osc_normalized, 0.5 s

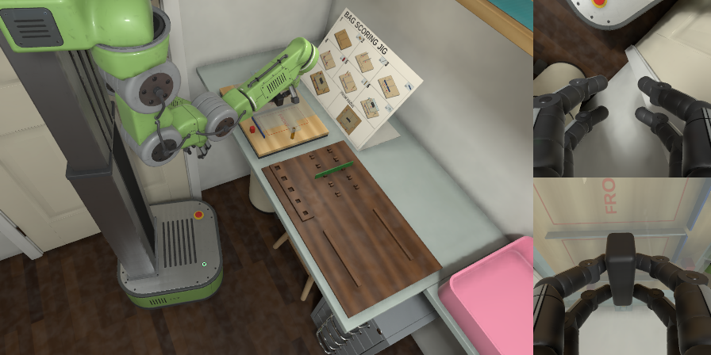R 452 142 983, -11 42 -90, -97 -25 0, 18, tips 18 -17 146, 18 17 146, -18 17 146, -18 -17 146. L 169 241 600, -2 13 -99, -84 53 9, 29, tips 18 23 147, 18 -22 147, -18 -22 147, -18 23 147. Base. Camera 166 -769 1817, 18 55 -81, 98 -20 8

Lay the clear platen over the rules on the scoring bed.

[0.000, 0.003, -0.070, 0.000, 0.000, 0.000, 0.96, 0.000, 0.003, -0.008, 0.000, 0.000, 0.000, 0.000, 0.006, 0.003, 0.000, 0.000, 0.000, 0.000, 0.000, 0.000, 0.000, 0.000, 0.000, 0.53, 0.000, 0.000, 0.000, 0.000, 0.000, 0.000, 0.000, 0.000, 0.000, 0.000, 0.000, 0.000, 0.000, 0.000, 0.000]
